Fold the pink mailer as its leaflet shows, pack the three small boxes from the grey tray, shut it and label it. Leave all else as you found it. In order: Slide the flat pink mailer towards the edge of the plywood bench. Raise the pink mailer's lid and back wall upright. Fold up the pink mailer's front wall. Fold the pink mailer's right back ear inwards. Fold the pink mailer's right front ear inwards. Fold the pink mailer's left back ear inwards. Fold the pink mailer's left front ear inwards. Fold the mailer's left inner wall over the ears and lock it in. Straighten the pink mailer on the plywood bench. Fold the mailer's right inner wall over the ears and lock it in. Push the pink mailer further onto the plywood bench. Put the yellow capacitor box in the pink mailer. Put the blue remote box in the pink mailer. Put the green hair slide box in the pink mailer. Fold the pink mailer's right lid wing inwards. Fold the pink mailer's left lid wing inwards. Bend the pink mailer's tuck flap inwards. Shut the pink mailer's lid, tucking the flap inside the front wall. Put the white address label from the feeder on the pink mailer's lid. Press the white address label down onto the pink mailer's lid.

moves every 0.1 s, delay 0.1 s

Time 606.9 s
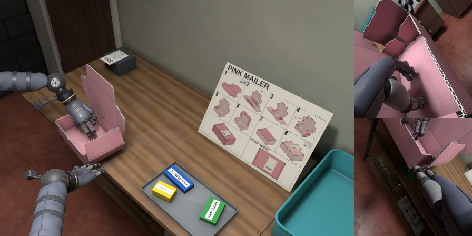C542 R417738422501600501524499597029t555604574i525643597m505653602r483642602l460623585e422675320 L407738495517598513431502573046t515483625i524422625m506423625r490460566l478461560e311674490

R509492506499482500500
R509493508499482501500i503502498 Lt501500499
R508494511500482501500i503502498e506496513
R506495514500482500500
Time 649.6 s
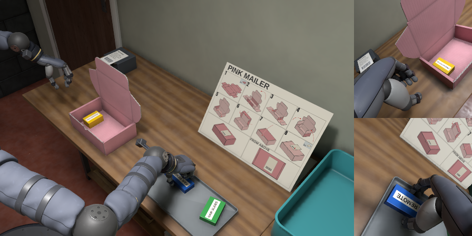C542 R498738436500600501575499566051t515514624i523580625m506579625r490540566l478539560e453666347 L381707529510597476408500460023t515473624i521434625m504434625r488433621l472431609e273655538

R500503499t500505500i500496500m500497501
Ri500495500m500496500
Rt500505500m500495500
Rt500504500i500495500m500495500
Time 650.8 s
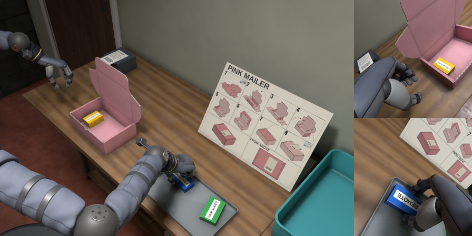C542 R499735436500600500575500566041t515519624i524574625m507574625r490540563l479539557e453665347 L381707529510597476408500460023t515473624i521434625m504434625r488433621l472431609e273655538

R496453502500498500500r500500497l500500498
R482457509500489500500m499494499r500500497l500500498
R467469517500480500500
R459484521500476500500r500501497l500501498
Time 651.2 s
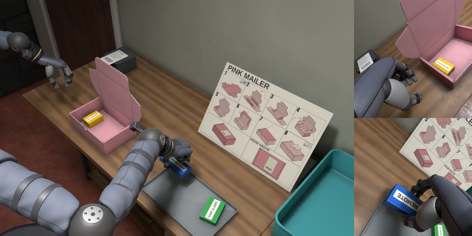C542 R493718439500600500568500574040t516519624i523574625m506574625r490540559l479540554e453660344 L381707529510597476408500460023t515473624i521434625m504434625r488433621l472431609e273655538

R456494523500474501500e503498506
R454498525500472501500e505500511
R455499526500472500500t500511499r500501499l500501499e506503514
R457500527500473500500
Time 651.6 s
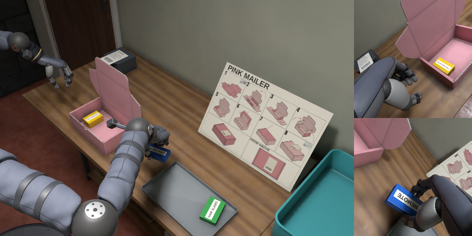C542 R476715447500600500538500592040t516519624i523574625m506574625r490541557l479540552e454659346 L381707529510597476408500460023t515473624i521434625m504434625r488433621l472431609e273655538

R459499529500473500500
R461500532500472501500t500512498r499501499l500501499
R463501535500472501500
R465501537500473500500
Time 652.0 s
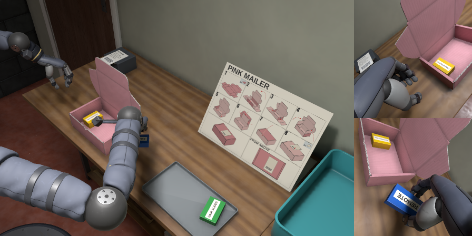C542 R456715462500600500492500600040t515519625i523574625m506574625r490542556l478542551e457663357 L381707529510597476408500460023t515473624i521434625m504434625r488433621l472431609e273655538

R467501539500473500500e506508548
R468501540500473500500e503507552
R468502541500473500500e499508554
R468502541501472500500e495508556
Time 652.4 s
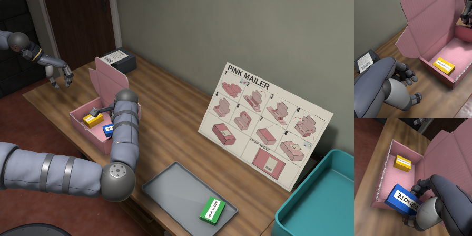C542 R442716479500600499453501588040t515519624i523574625m506574625r490542556l478542551e460667378 L381707529510597476408500460023t515473624i521434625m504434625r488433621l472431609e273655538

R470501538501474500500
R481500523500484500500
hold
hold
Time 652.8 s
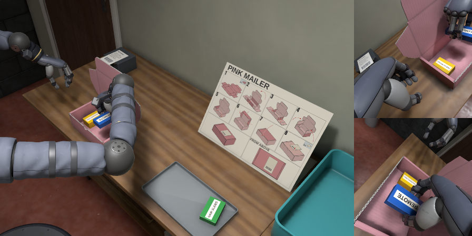C542 R431716493500600499428500570040t515519624i523574625m506574625r490542556l478542551e457669399 L381707529510597476408500460023t515473624i521434625m504434625r488433621l472431609e273655538

hold
hold
R500500501
R500506501
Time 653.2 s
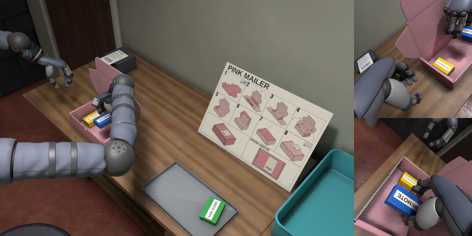C542 R432716492500600500429500570040t515519624i523574625m506574625r490542556l478542551e457670399 L381707529510597476408500460023t515473624i521434625m504434625r488433621l472431609e273655538

R501518501500501500500
R502528501
R501531501
R500530500
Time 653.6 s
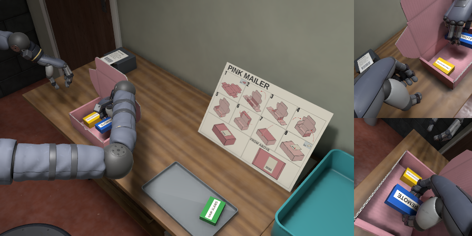C542 R432725493500600499429500571040t515519624i523574625m506574625r490542556l478542551e456673399 L381707529510597476408500460023t515473624i521434625m504434625r488433621l472431609e273655538

R499527500
R500522500
R500516500e498504500
R500509500
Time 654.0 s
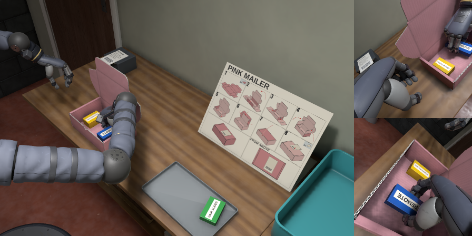C542 R432736493500600499429500571040t515519624i523574625m506574625r490542556l478542551e454679400 L381707529510597476408500460023t515473624i521434625m504434625r488433621l472431609e273655538

R500503500
hold
hold
Rt499509499i500496500m500496499r500501500
Rt500503500i500499500m500499500
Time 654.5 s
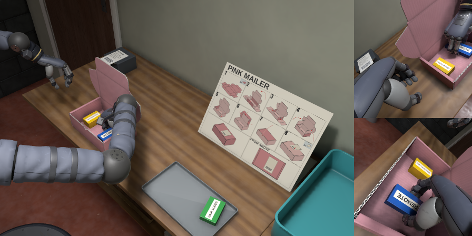C542 R432738493500600500429500571040t515519624i523574625m506574625r490542556l478542551e454679400 L381707529510597476408500460023t515473624i521434625m504434625r488433621l472431609e273655538

Rt500499500i500501500m500501500r500499500
Rt501498500i500502500m500502500r500499500
Rt500497500i500503500m500503500
Rt500496500i500504500m500504500
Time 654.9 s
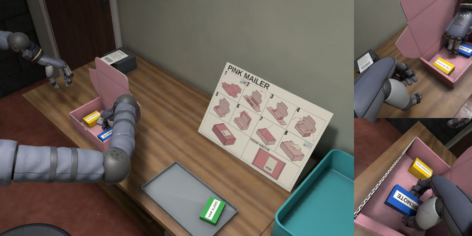C542 R432738493500600500429500571044t515517625i524576625m506575625r490542556l478542551e454679400 L381707529510597476408500460023t515473624i521434625m504434625r488433621l472431609e273655538

Ri500503500
Rt500498500r500499504l500499501
R500498500r500499503l501498505
R500491500r500499507l501498507
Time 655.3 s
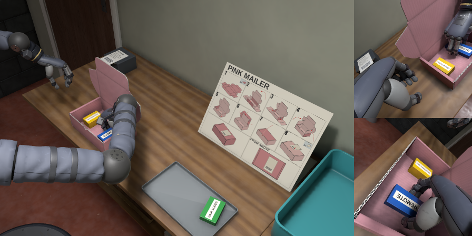C542 R432738493500600500429500571051t515513625i524579625m506579625r490541557l478542551e454679400 L381707529510597476408500460023t515473624i521434625m504434625r488433621l472431609e273655538

R500482500
R500472499t500501500r500500503l500500503
R500465499r500500502l500500502
R500462500r500500502
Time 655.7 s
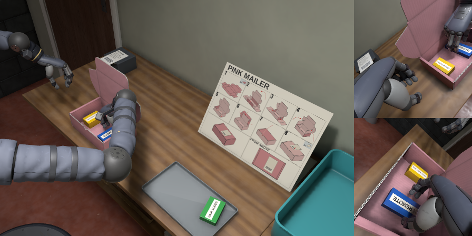C542 R432730493500600500429500571051t515513625i524579625m506579625r490540563l478540558e455676399 L381707529510597476408500460023t515473624i521434625m504434625r488433621l472431609e273655538

R500463500e506480500
R500477500r500500502l501499501e504486500
hold
R499500500
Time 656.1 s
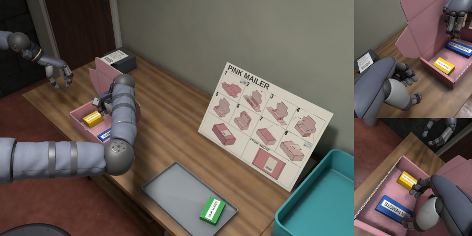C542 R432716493500600500429500571050t515514625i524579625m506579625r490540565l478540559e457669399 L381707529510597476408500460023t515473624i521434625m504434625r488433621l472431609e273655538

R500500500
R503500497500501500500t500496500i500504500m500504500
R516499479500507500500t500488500i500513500m500513500
R530499460500514500500t500480500i500521500m500520500
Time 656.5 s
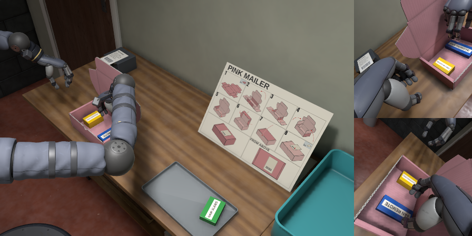C542 R433716491500600500430500572054t515512625i524581625m506581625r490540566l479539560e457669399 L381707529510597476408500460023t515473624i521434625m504434625r488433621l472431609e273655538

R538498450501518500500t500480499i500520500m500520500
R538498449500518500500
R538499451500517500500e498490443
R539499453500517500500e495486447
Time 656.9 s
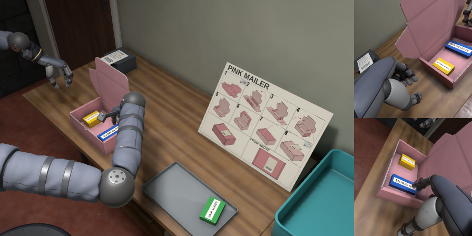C542 R449715470500600500451500587096t515491624i524603625m506603626r490540566l479539560e460667375 L381707529510597476408500460023t515473624i521434625m504434625r488433621l472431609e273655538

R541500454499518500500
R544500456499518500500
R546501459500517500500
R547501460500517500500
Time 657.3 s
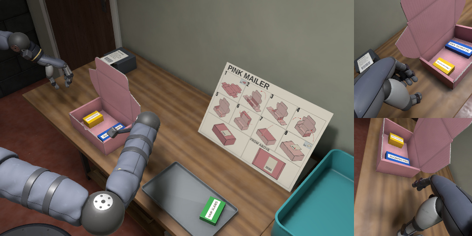C542 R468715450500600500477500597096t515490624i524604625m506604626r490540566l479539560e456662353 L381707529510597476408500460023t515473624i521434625m504434625r488433621l472431609e273655538

R548501462500518500500
R549501463500518500500
R549502462500517500500
R549502462499517500500
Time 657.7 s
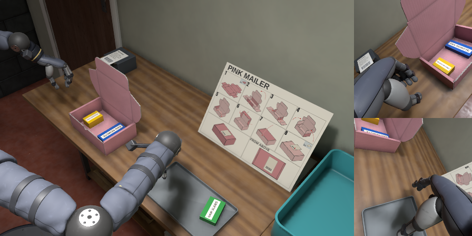C542 R489716434500600501503499600096t515490624i524604625m506604626r490540566l479539560e452659342 L381707529510597476408500460023t515473624i521434625m504434625r488433621l472431609e273655538

R549502463499517500500e497493493
R549502463500518499500
R550501462500518499500
R547504464500517500500
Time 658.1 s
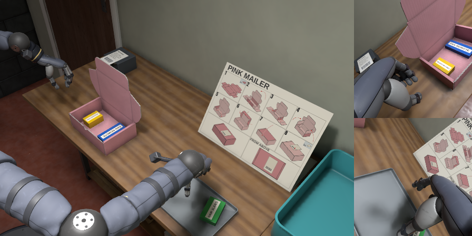C542 R511717417500600500530500595096t515490624i524604625m506604626r490540566l479539560e450657339 L381707529510597476408500460023t515473624i521434625m504434625r488433621l472431609e273655538

R537514471499513500500
R526522480499509499500
R513516491500505499500
R504506498
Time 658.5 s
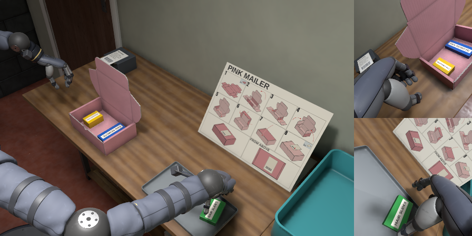C542 R525723406499600500546500589096t515490624i524604625m506604626r490540566l479539560e451659341 L381707529510597476408500460023t515473624i521434625m504434625r488433621l472431609e273655538

R500500500
hold
R499502500t500502501i500498501m500498500
R495513500t500506502i500496501r500500499l500500499
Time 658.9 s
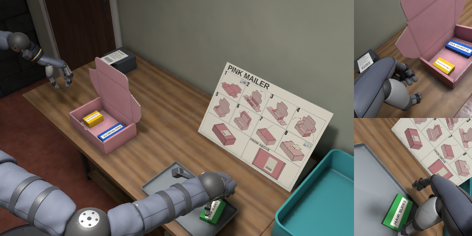C542 R526724406500600500547500588096t515490624i524604625m506604626r490540566l479539560e452660342 L381707529510597476408500460023t515473624i521434625m504434625r488433621l472431609e273655538

R491524501500501500500t500502501i500498501r500501500l500500499
R492526500t500504501i500498500m500498500r500500499
R495523500t500498500i500501500m501500500r500500501l500500501
R498520500l500500501
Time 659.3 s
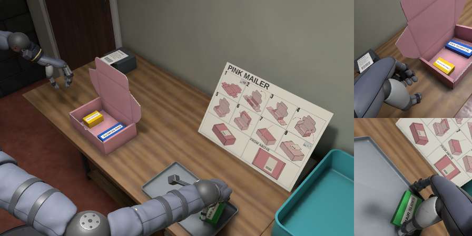C542 R523733406500600500547500588091t515494625i524600626m506601626r490540565l479539559e451662341 L381707529510597476408500460023t515473624i521434625m504434625r488433621l472431609e273655538

R500516500
R500509500
Rm499500500
hold
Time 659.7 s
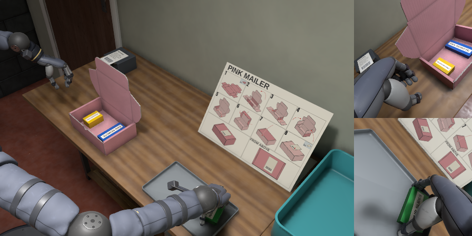C542 R523738406500600501548499588094t515492624i524602626m507601625r490540566l479539560e451664342 L381707529510597476408500460023t515473624i521434625m504434625r488433621l472431609e273655538

R500502500
Rt500504500i500499500m500496500
Rt500505500i500498500m500495500
Ri500498500
Rt500504500i500497499m500495500
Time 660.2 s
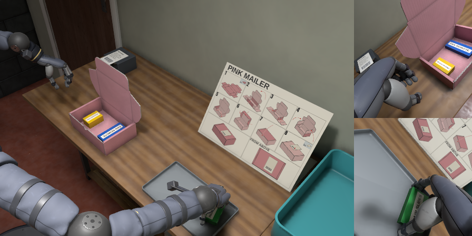C542 R523738406500600501547499588090t515495625i524600626m506600625r490540566l479539560e451665342 L381707529510597476408500460023t515473624i521434625m504434625r488433621l472431609e273655538

Rt500505500i500497499m500494500
Rt500505500i500497499
Rt501500500i500495500m500494501
Rt500503501i500497501m500498501r500500499l500500499
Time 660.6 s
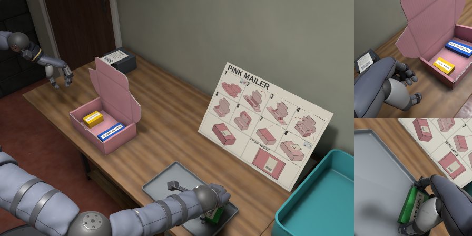C542 R523738406500600501547499588083t515499624i524597625m506597625r490540566l479539560e451665342 L381707529510597476408500460023t515473624i521434625m504434625r488433621l472431609e273655538

Rt500508501i500496501m500496501r500500498l500500498
Rt500515501i500495501m500494500r500500497l501500497
R499500499r500500497
R499492499t500512501i500494501m500493500r500500497l501501497
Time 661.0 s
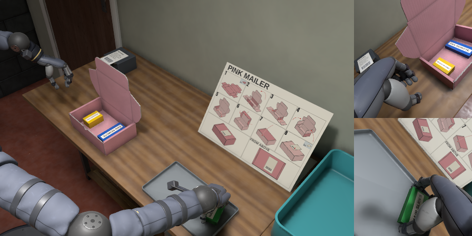C542 R523738406500600501547499588081t515500625i524596625m507596625r490540565l479539558e451665342 L381707529510597476408500460023t515473624i521434625m504434625r488433621l472431609e273655538

R500480500r500500497
R500464500i499493501r500500497l501500498
R497455503i499494501r500500497l500500498
R485458511500501500500
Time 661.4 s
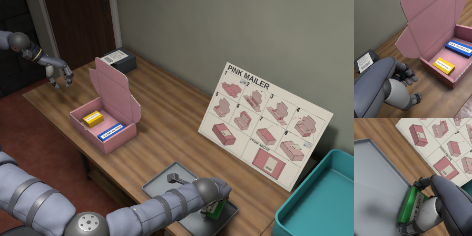C542 R523727406500600500547500588080t515500625i524595626m507595625r490540561l479540555e450661340 L381707529510597476408500460023t515473624i521434625m504434625r488433621l472431609e273655538

R472468522500502500500t501512501r500501497l500500498
R461482531500503500500
R455493537500504501500l500501498e498494496
R452498539500504501500e501496501
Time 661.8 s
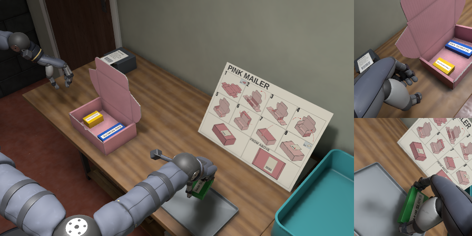C542 R509716416500600500550500586080t515501625i523595626m507595625r490541558l479540553e448656335 L381707529510597476408500460023t515473624i521434625m504434625r488433621l472431609e273655538

R452499539500503500500r499501499
R452500539500503500500
R452500538500504501500r500501499l500501499
R452499538500504501500
